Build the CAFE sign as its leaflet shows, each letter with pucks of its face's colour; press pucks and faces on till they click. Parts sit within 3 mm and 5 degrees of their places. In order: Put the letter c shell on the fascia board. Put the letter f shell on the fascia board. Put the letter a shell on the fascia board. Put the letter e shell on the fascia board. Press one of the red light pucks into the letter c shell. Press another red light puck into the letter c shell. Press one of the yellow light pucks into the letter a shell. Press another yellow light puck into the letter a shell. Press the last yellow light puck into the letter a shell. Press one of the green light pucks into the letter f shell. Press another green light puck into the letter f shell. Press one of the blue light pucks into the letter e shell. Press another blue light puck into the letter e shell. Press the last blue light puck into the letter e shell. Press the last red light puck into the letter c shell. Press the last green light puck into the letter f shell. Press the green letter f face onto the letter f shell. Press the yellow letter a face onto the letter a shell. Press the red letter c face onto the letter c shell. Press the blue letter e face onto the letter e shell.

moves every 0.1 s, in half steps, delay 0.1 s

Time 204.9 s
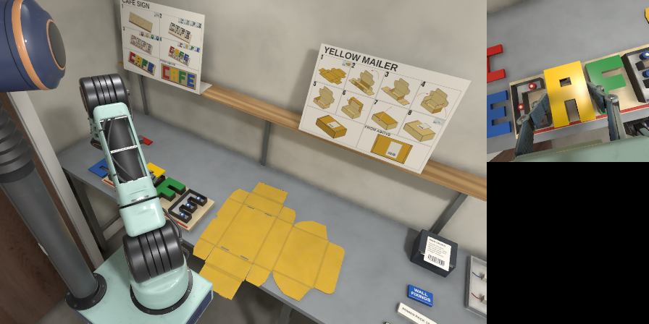C542 R409720475522591536585500448089e427589403

hold
hold
R500500500
hold
R499506497497498501500
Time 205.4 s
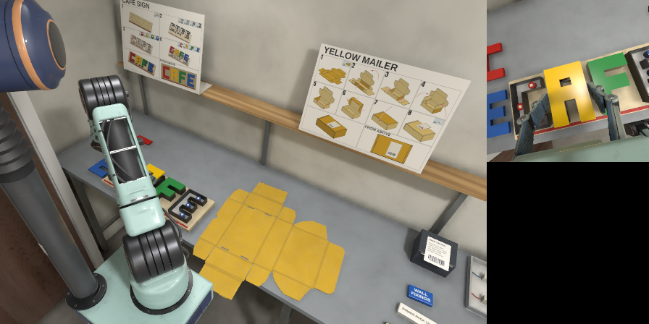C542 R409721475522591537586500448089e426590404

R497512496497496501500
R499514497
R501512498
R500510500
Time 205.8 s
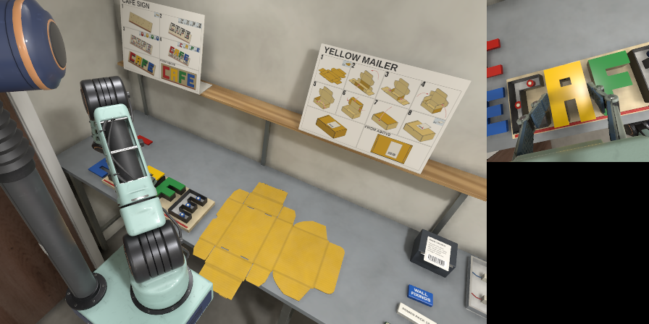C542 R409724475521591536586500450089e426592405

R500510500
R500510500
R498512499
R500516500
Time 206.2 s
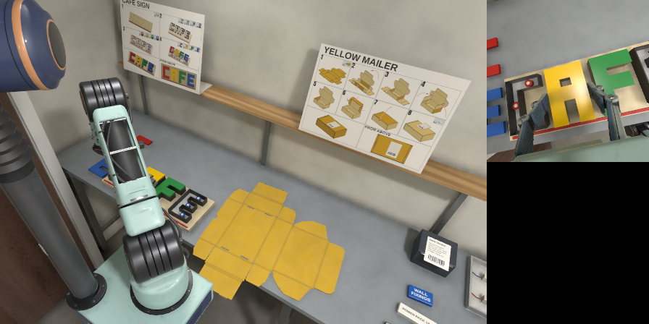C542 R409725475521591536586500450089e425592405

R500520500
R500522500
hold
R500520500
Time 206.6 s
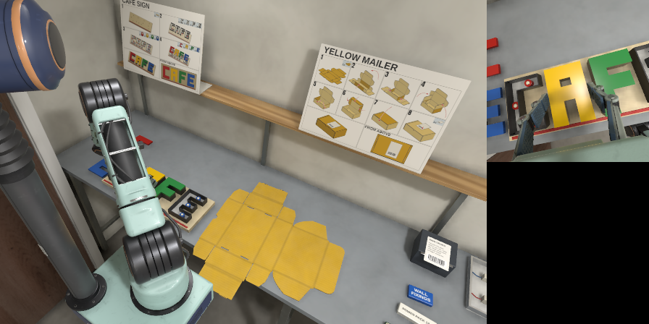C542 R409725475521591536586500450089e424593405

hold
R500518500
R500510500
R500502500497500501510
R500500500497500501508
hold
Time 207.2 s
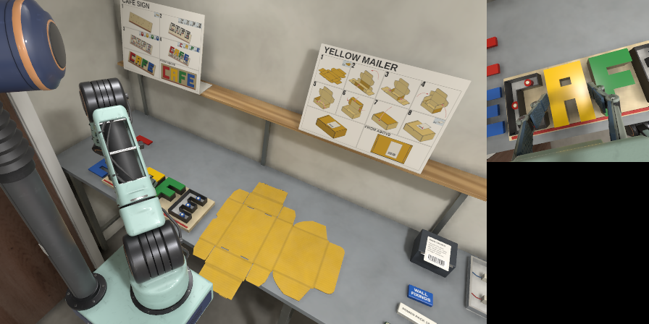C542 R408725475521591535586500450095e425593405

hold
hold
hold
R500490500
R500476500
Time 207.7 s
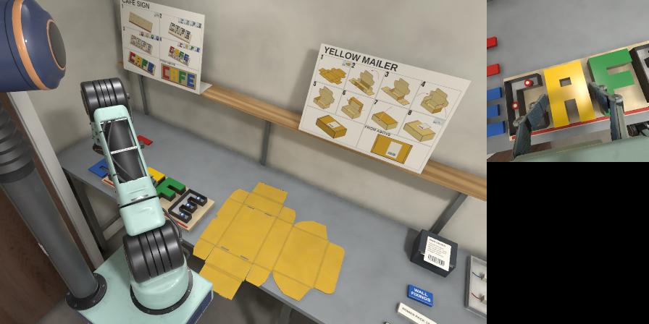C542 R409725475521591535586500450097e425593405

R500460500
R500452500
R500456500
R501466498
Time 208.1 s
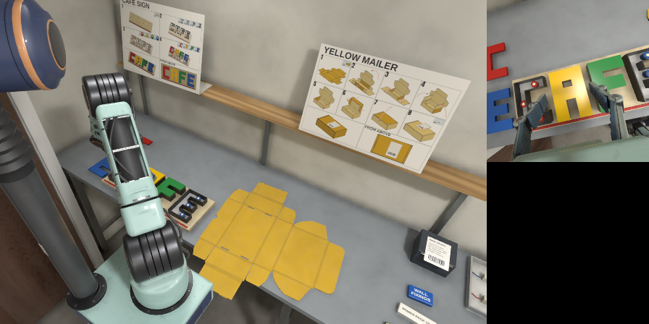C542 R408716475521591536586500450097e428588403

R500480500
hold
hold
hold
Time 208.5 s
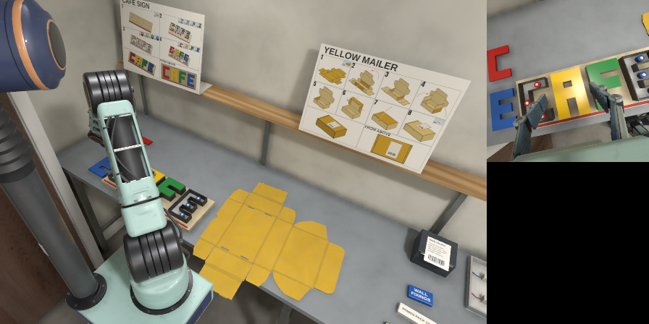C542 R408712474521591535586500450097e430585401

hold
B500503500
B500507500
B500512500
R500500500 B500517501
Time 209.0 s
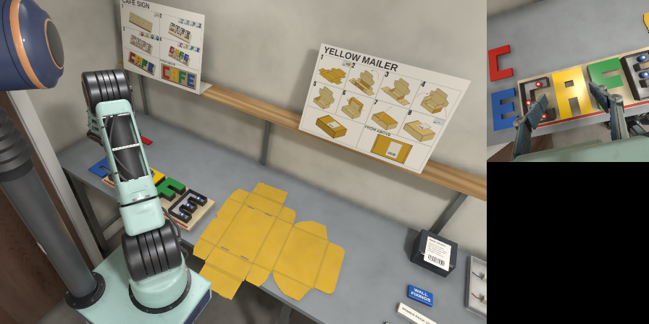C542 R407713475521591535586500450097e429585402

B499521501
B499525501
B499529501
B500532501
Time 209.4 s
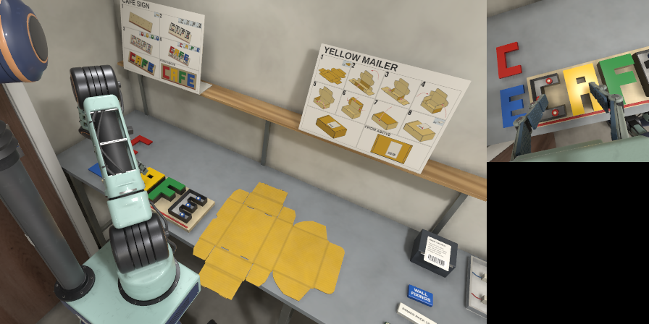C542 R398712480521591535587500450097e421585406

B500534501
B499535501
B499537501
B499537501
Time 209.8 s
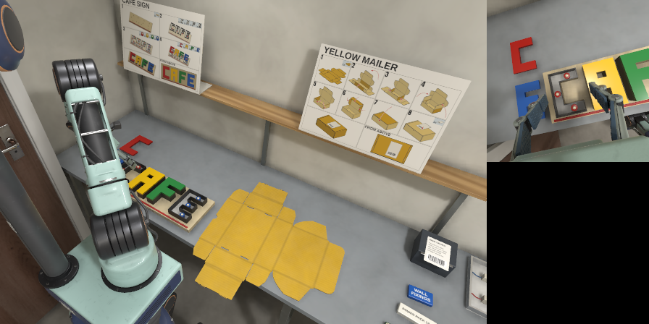C542 R384712487521591535587500450097e408585413

B499536501
B499536501
B500534501
B500531501
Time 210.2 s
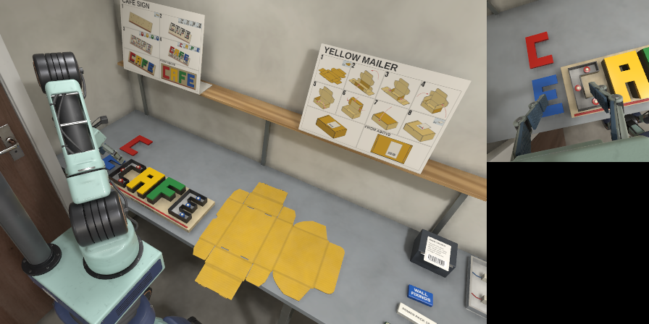C542 R370712495521591535587500450097e394585421

B499529501
B499525501
B500521501
B500517500
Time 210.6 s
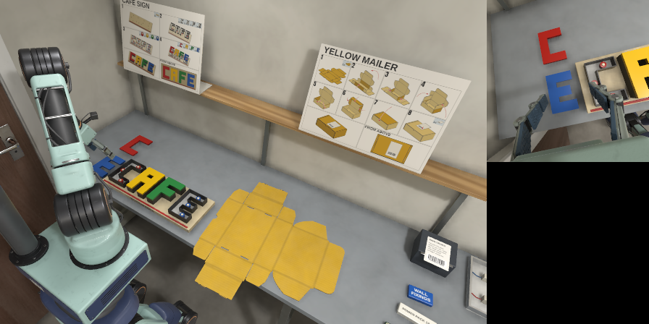C542 R359712501521591535587500451097e383585427

B500512500
B500507500
hold
hold
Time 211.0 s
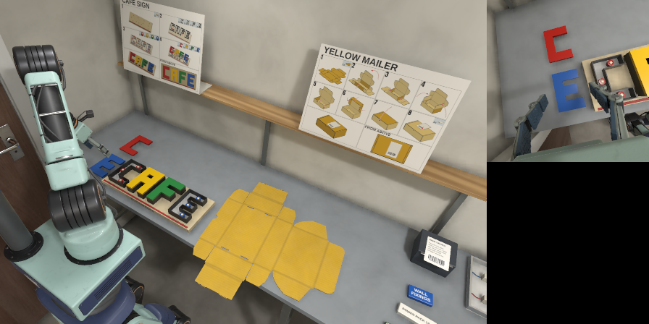C542 R355713503521591535587500451097e378585430

hold
hold
R504498511500500500460
R509496527500500500460
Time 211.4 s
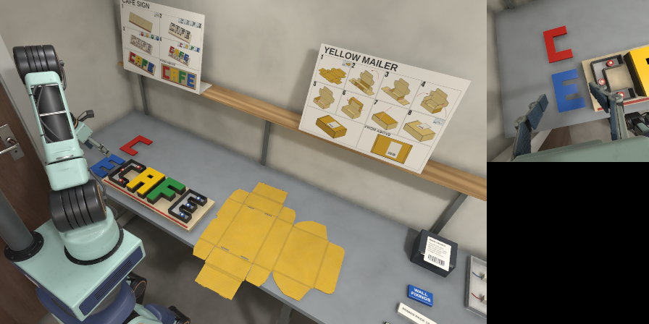C542 R356712503520591536587500451097e378585430

R516508548497500501460
R521524569496500503460
R531536589496502504467
R535538600496502504500
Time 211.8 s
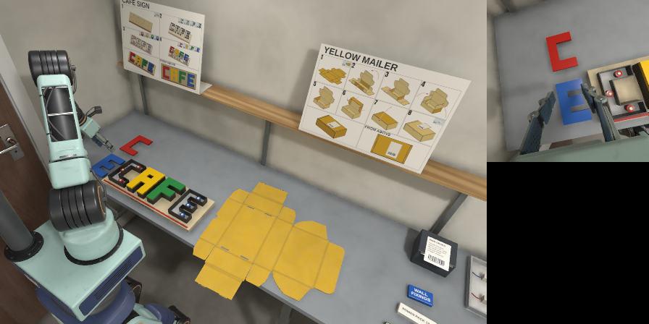C542 R360715515520592533587499450056e381590436

R538540606494502504500
R536540603496500504500
R531534589497500505500
R526530573498500504500
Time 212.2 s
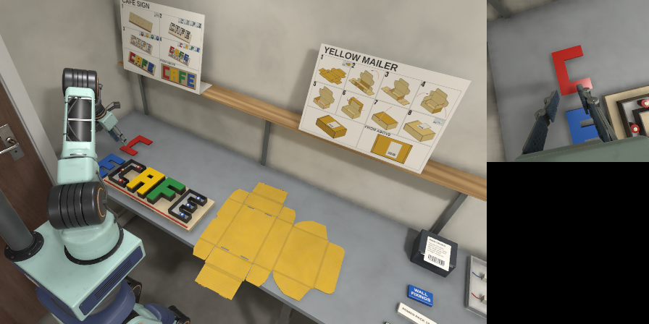C542 R368724537518594528586499449044e389609450

R517526551
R509524527502500501500
R504512511
hold
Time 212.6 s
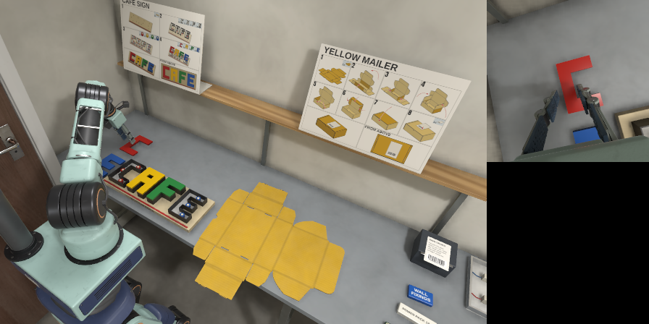C542 R371729547517595527586500449044e392623456

hold
hold
R503506504
R506514505
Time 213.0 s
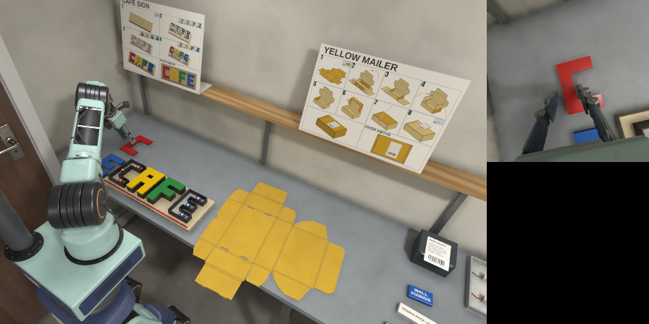C542 R371729547517595528586500449044e392624456

R506520505
R504520506
R502516505
R501512503
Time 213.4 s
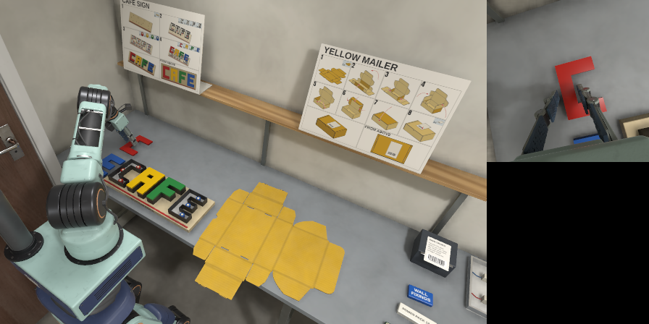C542 R372733548517595528586500449044e392627457

R501504503
hold
R500502500
R500502500500500500475
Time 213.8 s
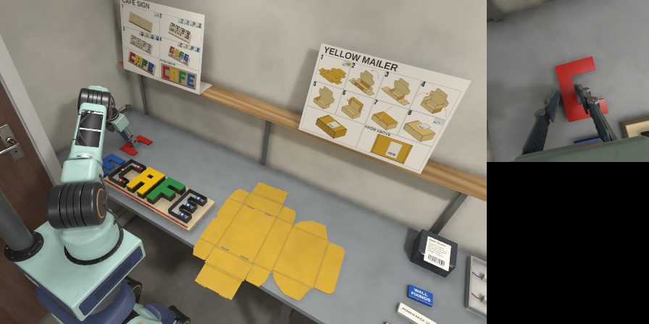C542 R372734549517595528586500449044e392629457

hold
hold
hold
hold
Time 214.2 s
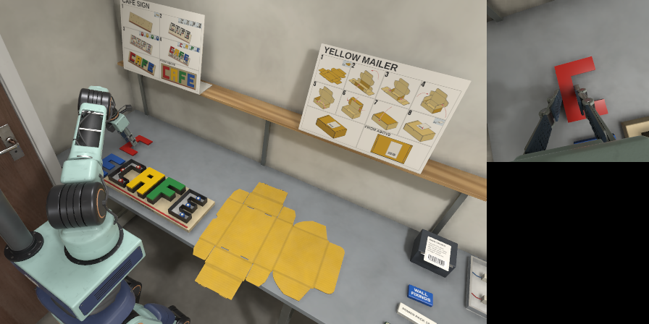C542 R372734549517595528586500449031e392629457

hold
hold
hold
R498484495
R497466487
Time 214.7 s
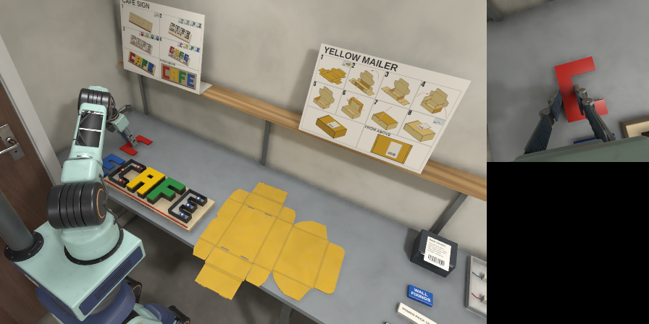C542 R372734549517595528586500449031e391629457

R501448467
R504442442
R510448413
R514462391
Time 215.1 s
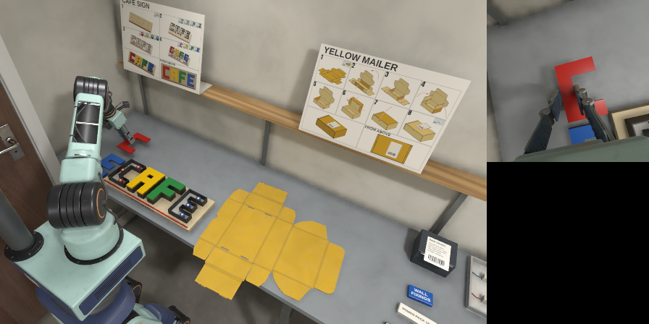C542 R372725542516594529586501449031e393614453

R516472378
R514474377
R515476380
R515480385
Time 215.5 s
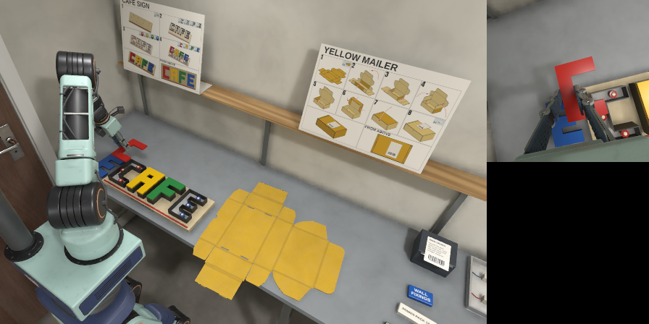C542 R375718517516594529586501449031e394591441

R513494399
R510512422
R506526456
R503528481
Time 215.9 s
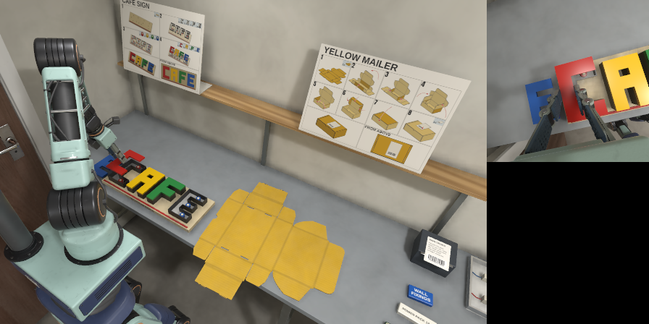C542 R378717495516594529586501449031e392580430

R500520496
hold
hold
hold
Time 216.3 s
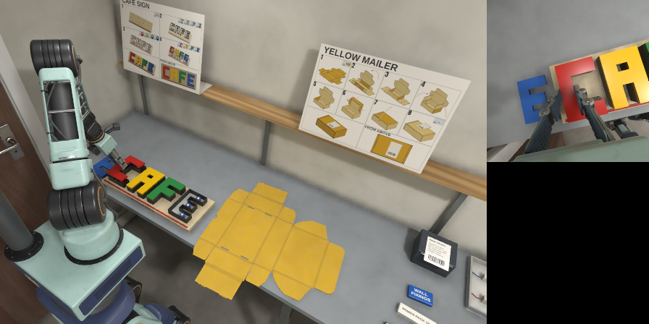C542 R378721493517595528586500449031e390581431

R502504501
R503508499
R502510501
R500510500
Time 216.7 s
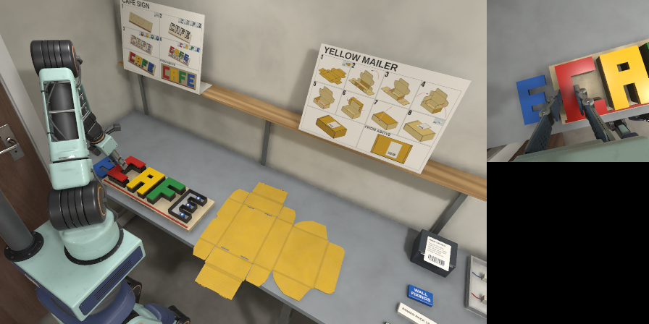C542 R379722493516595528586500449031e389582431

R500510500
R500510500
R500510500
R500510500
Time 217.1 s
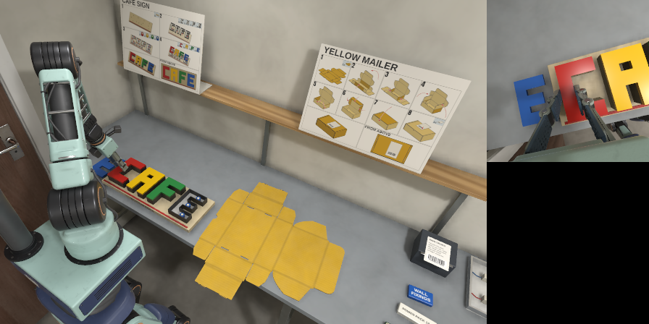C542 R379724493517595528586500449031e388583432

R500516500
R500520500
hold
hold
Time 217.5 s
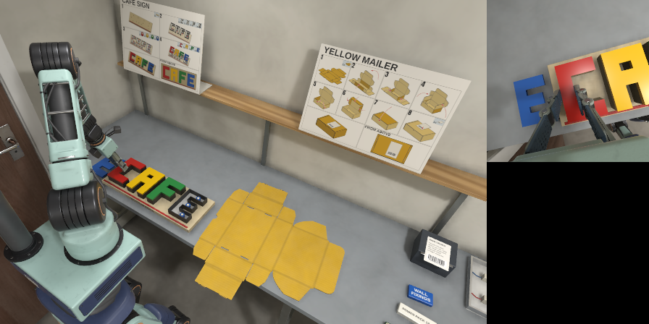C542 R379724493517595528586500449031e388584433

R500510500
R500502500497500501510
R500500500497500501508
hold
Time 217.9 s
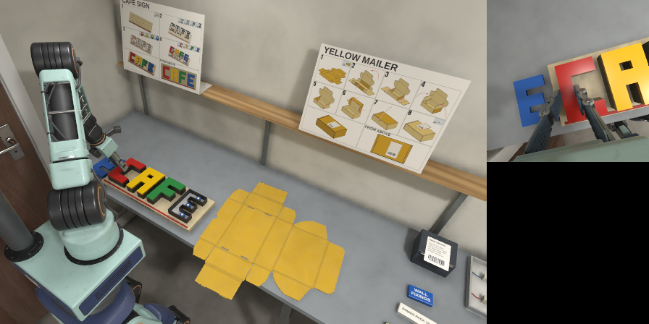C542 R379724493517595527586499449034e388584433

hold
hold
hold
R500488500
R498476499502502501540
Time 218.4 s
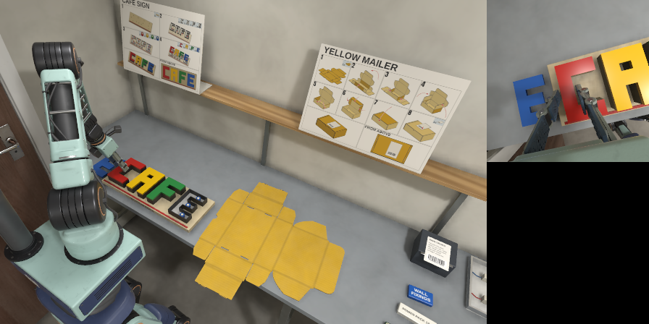C542 R379724493517595527586499449039e389584433

R489472504500512504540
R478478509499524511540
R470490519499542515540
R468502524497554519540
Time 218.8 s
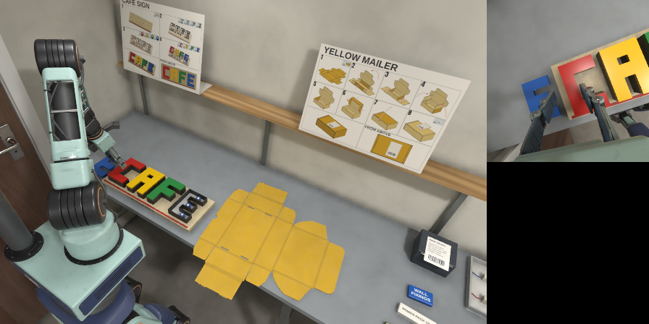C542 R376719494515596525578504438064e391581431

R465510525496562521540
R469510522497564519540
R469510522496566518538
R470508521496564518500
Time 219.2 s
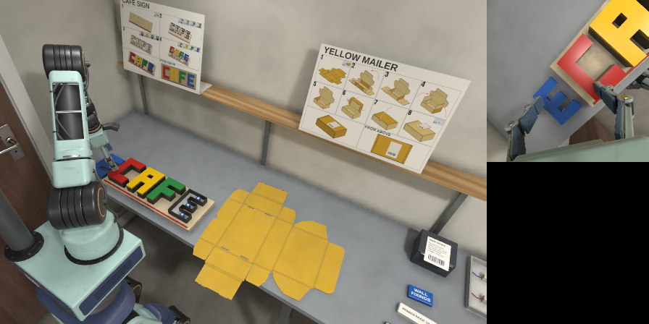C542 R368720499511598516540511409121e391586436

R471508521495564515500e485526517
R470508523496566513500
R468510524494566513500
R469512522492564512500
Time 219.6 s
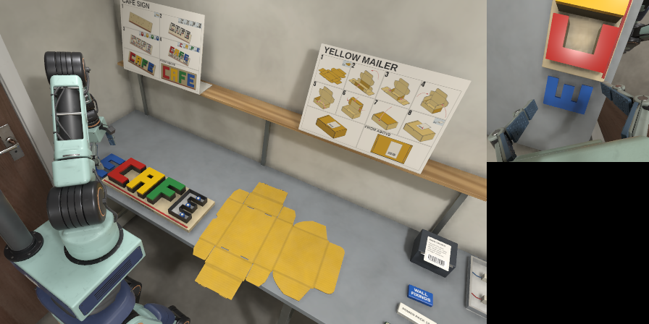C542 R362722504505600508490508401137e388593441

R471518521491556509500
R473524518493546505500
R483526512496530503500
R493524505499514502500
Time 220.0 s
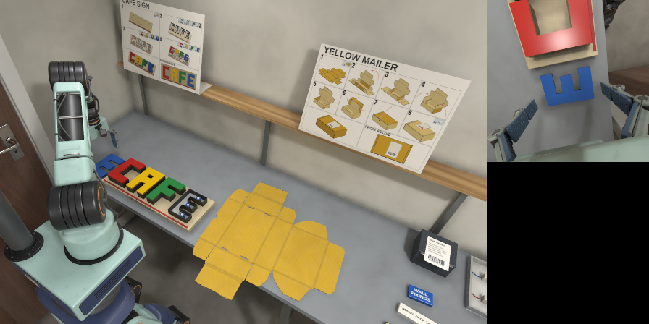C542 R356726508501600500452500412137e385602446

R499516502
R500504500502500501500
R501500498
hold
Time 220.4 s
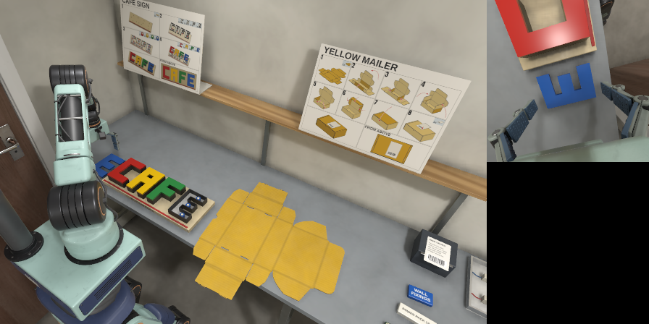C542 R355729509501600500449500414138e384605447

hold
hold
R499514502
R499530502
R500540500
